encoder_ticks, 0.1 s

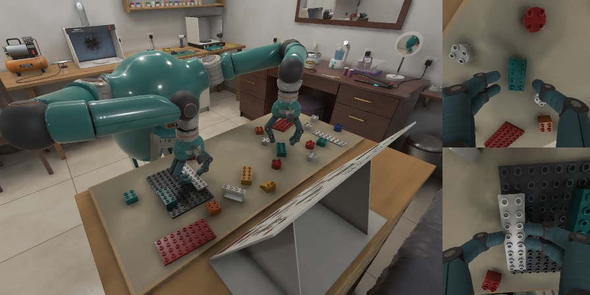R joints 120 60 -80 119 -80 84 -2, 422 -90 879, 0 0 -100, -4 -100 0, 25, tips 0 -24 130, 12 18 131, -12 18 131. L joints 114 81 -74 112 -79 90 -78, 484 244 913, 3 2 -100, -72 -69 -3, 48, tips 0 33 146, 12 -32 147, -12 -32 147. Torso joints 371. Base. Camera 886 -332 1334, -66 50 -56, 62 79 -2
3418,2731,1136,3406,1139,3007,2023,25,0,-24,130,12,18,131,-12,18,131,3350,2970,1201,3326,1149,3072,1155,48,0,33,146,12,-32,147,-12,-32,147,371,0,0,2048

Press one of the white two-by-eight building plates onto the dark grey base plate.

3411,2729,1132,3406,1130,3003,2023,10,0,-19,128,12,14,129,-12,14,129,3350,2970,1201,3326,1150,3072,1155,48,0,33,146,12,-32,147,-12,-32,147,371,0,0,2048
